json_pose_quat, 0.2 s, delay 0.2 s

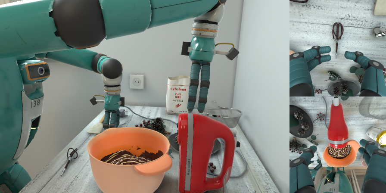R 590 -242 1040, -9 2 -100, -27 -96 0, 110, tips 0 -64 146, 12 63 147, -12 63 147. L 390 29 842, 0 0 -100, 27 96 0, 30, tips 0 24 129, 12 -23 131, -12 -23 131. Base. Camera 388 -770 1195, 14 95 -27, 99 -15 0
{"right": {"position": [0.590, -0.242, 1.040], "rotation": [0.004, -0.990, 0.135, 0.048], "gripper": 0.110, "thumb": [0.000, -0.064, 0.146], "index": [0.012, 0.063, 0.147], "middle": [-0.012, 0.063, 0.147]}, "left": {"position": [0.390, 0.029, 0.842], "rotation": [0.002, -0.135, -0.991, 0.000], "gripper": 0.030, "thumb": [0.000, 0.024, 0.129], "index": [0.012, -0.023, 0.131], "middle": [-0.012, -0.023, 0.131]}, "base": [0.000, 0.000, 0.000]}

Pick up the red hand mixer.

{"right": {"position": [0.592, -0.244, 1.002], "index": [0.012, 0.063, 0.146], "middle": [-0.012, 0.063, 0.146]}, "left": {"position": [0.394, 0.026, 0.816], "rotation": [0.001, -0.137, -0.991, 0.001], "index": [0.012, -0.024, 0.130], "middle": [-0.012, -0.024, 0.130]}}
